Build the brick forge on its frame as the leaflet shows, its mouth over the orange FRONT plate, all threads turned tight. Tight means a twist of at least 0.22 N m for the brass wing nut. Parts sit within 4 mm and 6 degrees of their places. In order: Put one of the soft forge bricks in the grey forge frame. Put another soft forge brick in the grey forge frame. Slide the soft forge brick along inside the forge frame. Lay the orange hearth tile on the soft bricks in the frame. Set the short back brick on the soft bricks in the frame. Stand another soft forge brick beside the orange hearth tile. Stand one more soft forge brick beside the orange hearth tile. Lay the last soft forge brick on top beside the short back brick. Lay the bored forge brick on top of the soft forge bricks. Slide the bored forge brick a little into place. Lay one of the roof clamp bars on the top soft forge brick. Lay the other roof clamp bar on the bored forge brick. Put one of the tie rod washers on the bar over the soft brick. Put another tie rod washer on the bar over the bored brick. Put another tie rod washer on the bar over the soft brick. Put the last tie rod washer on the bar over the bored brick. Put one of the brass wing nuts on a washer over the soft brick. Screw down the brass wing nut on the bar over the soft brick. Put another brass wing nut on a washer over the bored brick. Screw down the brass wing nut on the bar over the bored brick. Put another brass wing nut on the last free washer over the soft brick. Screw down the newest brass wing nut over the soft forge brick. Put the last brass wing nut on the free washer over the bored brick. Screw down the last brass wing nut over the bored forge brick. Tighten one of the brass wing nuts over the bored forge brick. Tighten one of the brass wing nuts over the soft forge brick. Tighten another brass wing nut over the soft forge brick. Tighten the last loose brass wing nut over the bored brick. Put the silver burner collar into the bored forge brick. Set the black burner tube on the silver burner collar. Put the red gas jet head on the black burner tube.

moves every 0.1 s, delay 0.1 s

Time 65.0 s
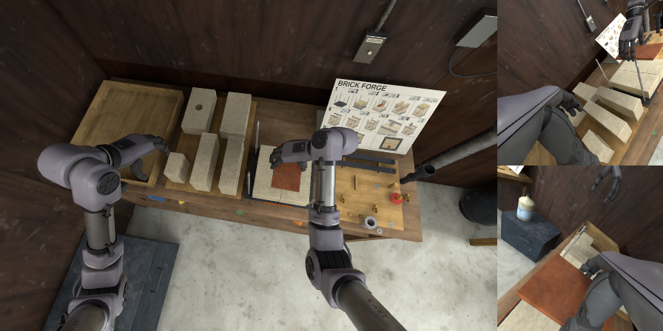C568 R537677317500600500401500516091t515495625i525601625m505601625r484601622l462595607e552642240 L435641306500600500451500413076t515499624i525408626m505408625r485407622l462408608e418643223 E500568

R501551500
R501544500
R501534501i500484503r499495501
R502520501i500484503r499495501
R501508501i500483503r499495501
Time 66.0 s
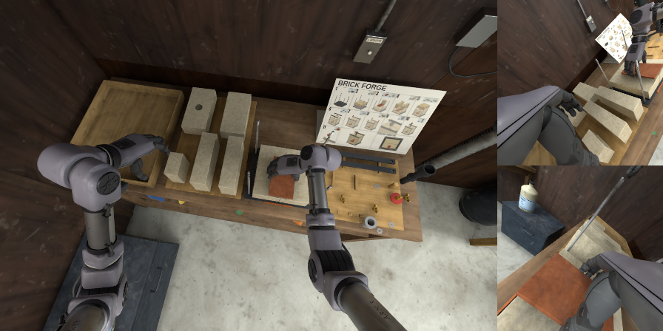C568 R537703317500600501401500515091t515495624i525601625m505601625r484601622l462595607e553643238 L435641306500600500451500413076t515499624i525408626m505408625r485407622l462408608e418643223 E500568

R501501500i500484503r499495501
R502503501i500484503r499495501
R502504501499500501500i500483503r499495501
R500504501i500483503r499496501
R500504500500500500500i500483503r499496501
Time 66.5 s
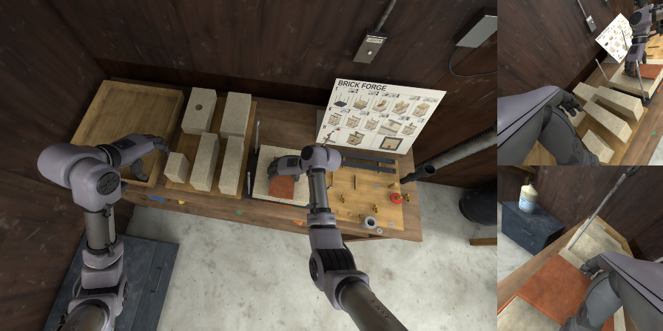C568 R538705318499600500401499515091t515495625i525601625m505601625r484601622l462595607e554643239 L435641306500600500451500413076t515499624i525408626m505408625r485407622l462408608e418643223 E500568

R500504500i500483503r499496501
R500504500i500483503r499496501
R500504501i500483503r499496501
R500505500i500483503r499496501
R500499500i500483503r499496501
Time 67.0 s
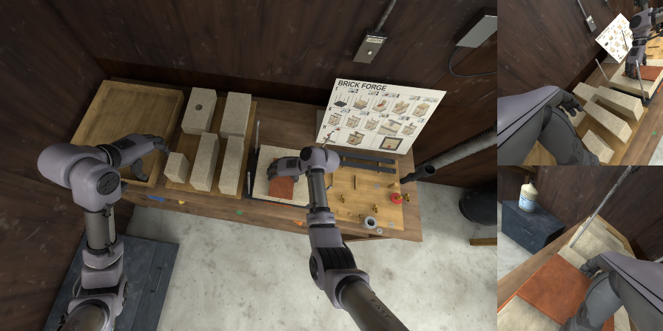C568 R537707318499600500401499515091t515495625i526601625m505601625r484601622l462595607e554643240 L435641306500600500451500413076t515499624i525408626m505408625r485407622l462408608e418643223 E500568

R501498500i500483503r499496501
Ri500483503r499496501
Ri500483503r499496500
Ri500483503r499496500
Ri500483503r499496501
Rt501528502i500484503m500491501r499495501
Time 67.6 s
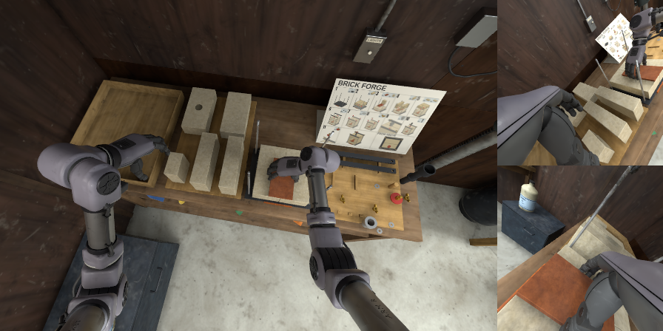C568 R538707318500600500401500515091t515495625i526602625m505601625r484601622l462595607e554643239 L435641306500600500451500413076t515499624i525408626m505408625r485407622l462408608e418643223 E500568

R500500500t501513502i500492502m500496501r500498500 L499496505500498500500t500504500i500496500m500496500r500496500l499497499
R500501500t501500500i500500501m500500499r500500499 L496491512500495500500t500507500i501493500m500493500r499493500l499494498
Rt501500500i500501500m500501500r500501500l500501500 L493502521500490500500t500510500i501491500m500490500r499491500l498493497
R500500500t499500500i500501500m500501500r500502500 L491524529500486500500t500510499i501490499m500489500r499492500l498493496
Rt499501501i500501500m500502501l500502499 L491539532500485500500t500510497i501490497m500489498r499489498l498492496
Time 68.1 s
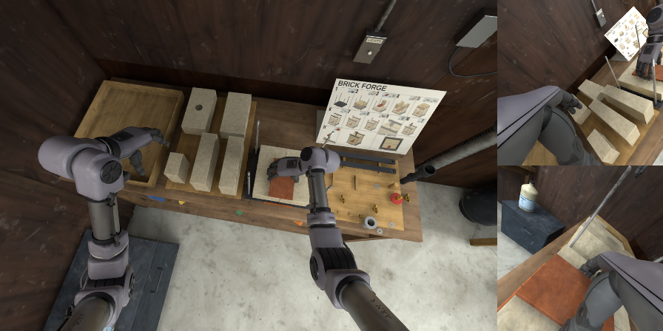C568 R538708318499600500401499515094t516493624i526603625m505602625r484602622l462595607e555643239 L433640311500600500458500409090t515506624i525400626m505401625r485401622l461403606e421642228 E500568

R500499500t499500500i500501500m500502500r500502500 L490542532500485501500t500511495i501489495m500489496r499488496l498490493
R500489500t500496499i500502499m500504500r500503500l499505497 L491546528501486501500t500510495i501491495m500492496r499491496l498490494
R500475500t500495499l499507497 L493550522501489501500t500505497i501493496
R500464500i500502499m500502500 L496553513501493501500l499495496
R501454501500501500500l499506497 L498554507i500496497
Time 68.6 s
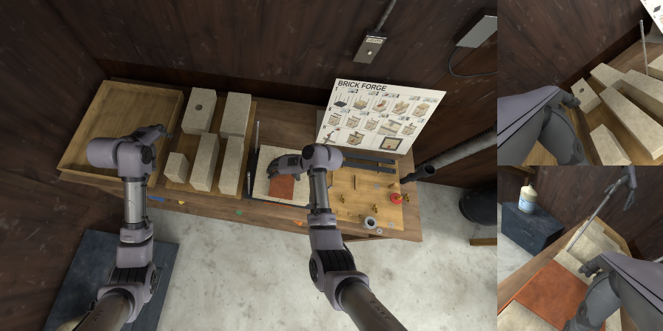C568 R538700317500600500401499515096t515488623i526603625m505607625r484606622l461597606e554643238 L428666327501600499484499401096t515520619i526390623m505386621r483386618l459392599e434645230 E500568

R507451505500505500500 L500551502501499501500i500496497
R514455510499510500500t500501500 L499541500i500496497l499497498
R519460515499515500500 L500528499i500496497
R521465517500517500500 L500514500i500496497
R523467514500518500500 L500507500i500496497l500500499
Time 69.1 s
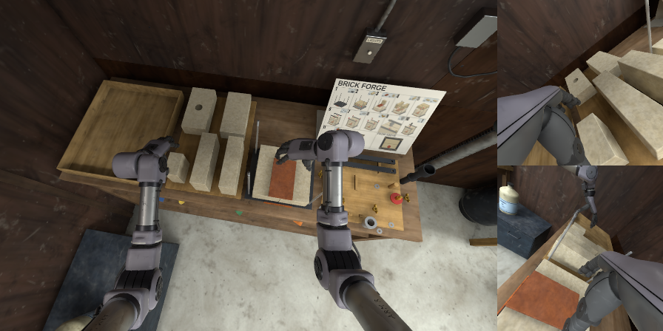C568 R544676323500600501405500533096t515488623i526602626m505607625r484606622l460602603e557643239 L428687329500600500486500401096t515520619i526390623m505386621r483386618l458390598e437646226 E500568

R523469509500518500500 Li500496497l500501500
R523470502500518500500 Li500496497l500501500
R523469495500518500500 Li500496497
R523469486500518500500 Li500496497
R522470478499517500500 Li500496497l500500501
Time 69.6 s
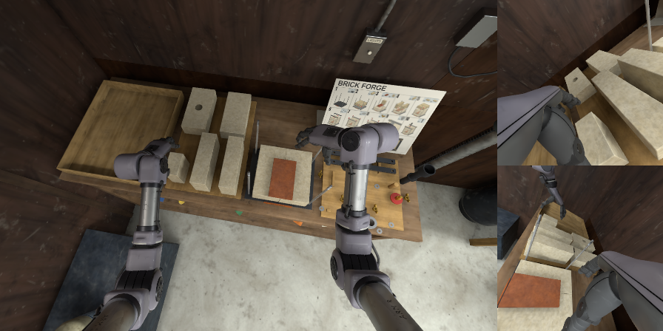C568 R556660325500600501420500560096t515488623i526602626m505607625r484606622l460602603e567643239 L428688329500600500486500401096t515520619i526390623m505386621r483386618l459391598e437647226 E500568

R522470473499517500500 L500500499i500496497
R522470471500517500500 Li500496497
R519474473500515500500 Li500496497
R515480479499512501500 Li500496497
R509488488499507501500 Li500496497
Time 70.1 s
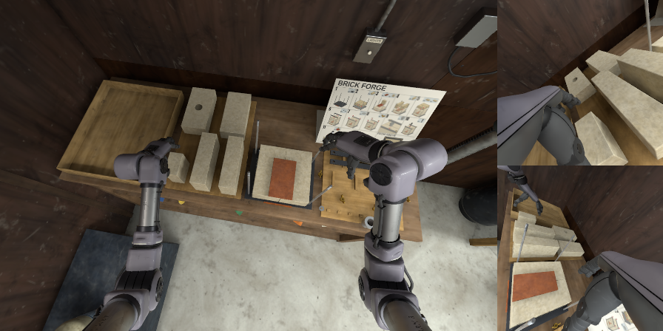C568 R568643310500600501445499584096t515488623i526602626m505607625r484606622l460602603e583644228 L428688328500600500486500401096t515520619i526390623m505386621r483386618l459391598e437647226 E500568

R504495495 Li500496497
Li500496497
Li500496497
Li500496497
Li500496497
L500502500i500496497
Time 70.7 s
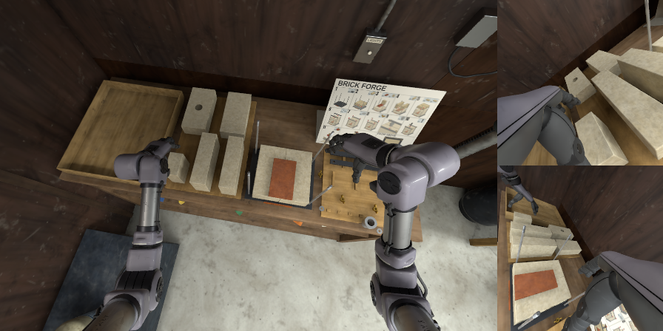C568 R570640308500600500449500586096t515488623i526602626m505607625r484606622l460602603e589642225 L428688328500600500486500401096t515520619i526390623m505386621r483386618l459391598e437647226 E500568

L501512500i500496497
L501522501t500498501i500500499m500502501r500502501l501503502
L501525500i500501500m500501500r500503502
L500523500t500493502i500503500m500502500
L500521500t500498501i500497498m500502501
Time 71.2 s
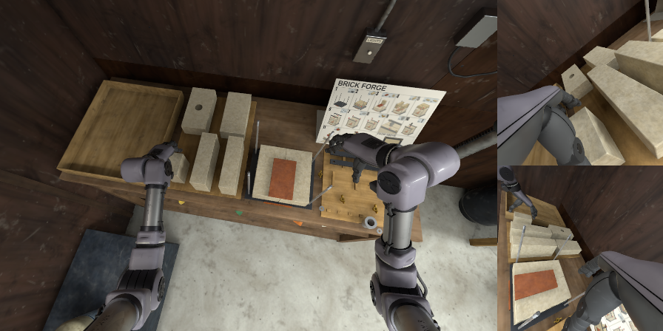C568 R570640308500600500448500586096t515488623i526602626m505607625r484606622l460602603e589642225 L428697329500600500486500401096t515518619i526394624m505387621r483388619l459394600e438647226 E500568

L500517500
L500512498i501495496
Li500496497
Li500498497
Lt500499501i500498499m500501501r500503501l501503502
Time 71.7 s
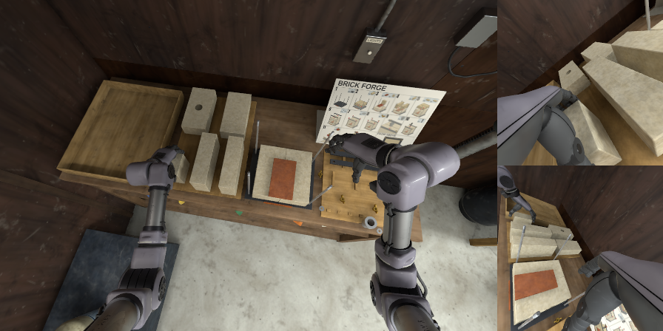C568 R570641308500600500448500586096t515488623i526602626m505607625r484606622l460602603e589642225 L428703329500600500486500401096t515517620i526389621m505389622r483389620l459394600e439647226 E500568

Lt500496503i500498499m500504503r501506502l501505503
Li500497499l501505503
Lt500495502i500498499m500505502
Lt500494502m500506500r500504501
Lm500506500r501506500
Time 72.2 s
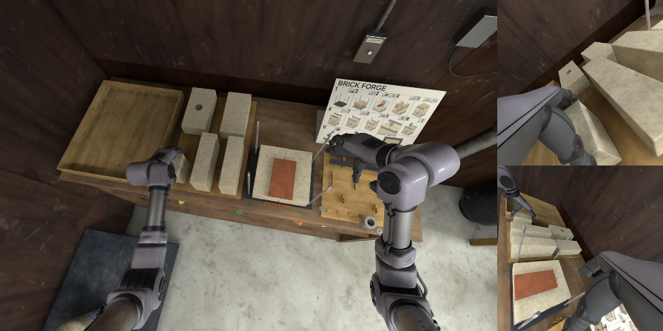C568 R570640308500600500448500586096t515488623i526602626m505607625r484606622l460602603e589642225 L428703329500600500486500401096t515513623i527386619m505393625r484394621l461399604e439647226 E500568

Lm500499500r500501500
Lt500493502i500505502m500502501
Lt500478504i499511504m500506501
Lt501465503i499517505m500511501r500504501
Lt501465502i499515504m500513501r501507502
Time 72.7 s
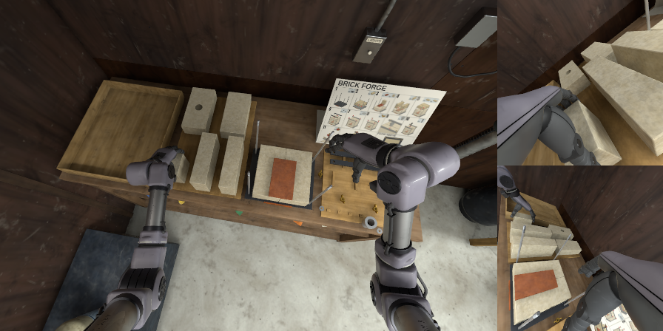C568 R570641308500600500448500586096t515488623i526602626m505607625r484606622l460602603e589642225 L428703329500600500486500401096t515506625i526392621m505394625r484394621l461399604e439647226 E500568

Lt500467502i499516505m500518501r501510502l500501501
Lm500518500l500502501
Li499516504
Li499515504
L500498500
L500484500
L500469501
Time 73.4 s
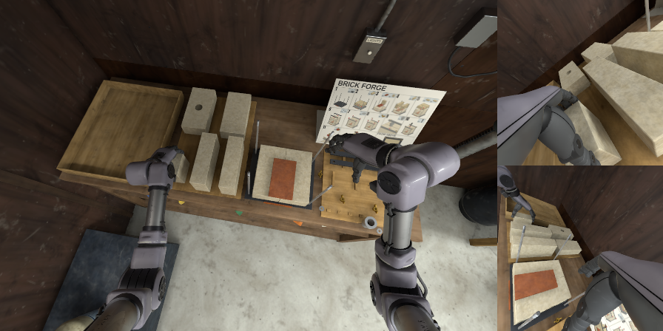C568 R570641308500600500448500586096t515488623i526602626m505607625r484606622l460602603e589642225 L428702328500600500486500401094t515505625i526394623m505396625r484396622l461401605e439647226 E500568

L501455503500501500500
L501446503500503500500
L501444504500504500500
L502444505500505500500
L503446506500507500500i500513503
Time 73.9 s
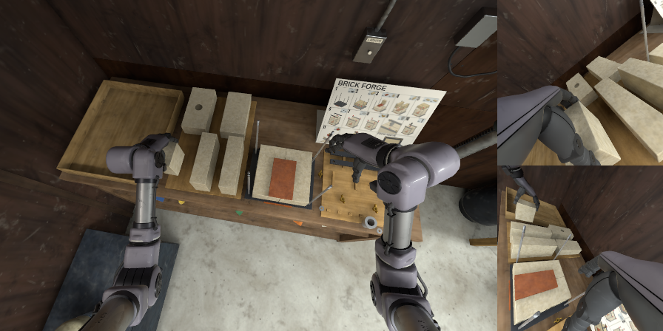C568 R570640308500600500448500586096t515488623i526602625m505607625r484606622l460602603e589642225 L429676330500600500482500402095t515505625i526394623m505396625r484396622l461401605e437646228 E500568

L503445508500509500500
L503445509500510500500
L505447509500510500500
L506447509500511500500
L505446510500512500500
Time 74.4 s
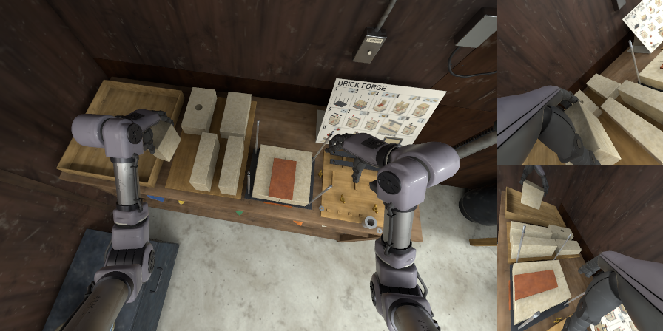C568 R570641308500600500449500586096t515488623i526602625m505607625r484606622l460602603e589642225 L431648333500600500465500406095t515505625i526394623m505396625r484396622l461401605e432640241 E500568

L505446511500513500500i500512503m500516501r500508502
L506449511500512499500i500512503
L504458509500510499500i500512503r500508502
L502471505500507500500i500512503r500508502
L501485502i500513503r500508502
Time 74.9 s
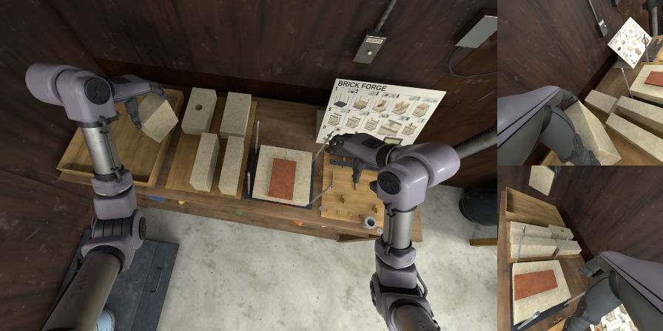C568 R570641308500600500448500586096t515488623i526602625m505607625r484606622l460602603e589642225 L434623338500600500446500416095t515504625i526394623m505396625r484396622l461401605e429628259 E500568

L501495501i500512503r500508502
Li500512503m500517500r500508502
Li500512503r500507502
Li500512503r500507501
Li500512503r500507501
Lt502467502i500512504r500507501 B500500497
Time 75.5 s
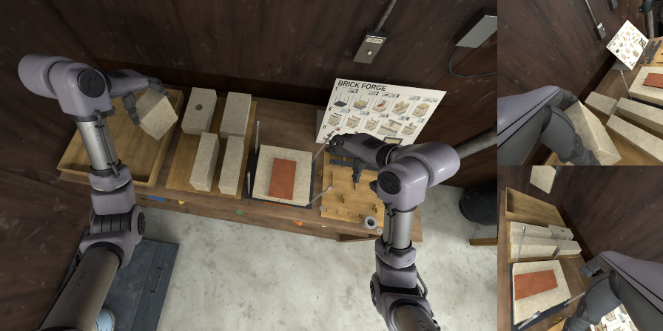C568 R570640308500600500448500586096t515488623i526602625m505607625r484606622l460602603e589642225 L434621339500600500445500417095t515504625i526394623m505395625r484396622l461401605e429626261 E500568

Li500512504r500508502 B499501488
Li500513504r500508502 B497503475
Li500514503r500508502 B495504463
Lt501467502i500514503r500507501 B494505453
R500500500 Li500513503m500517501r500507501 B493506443
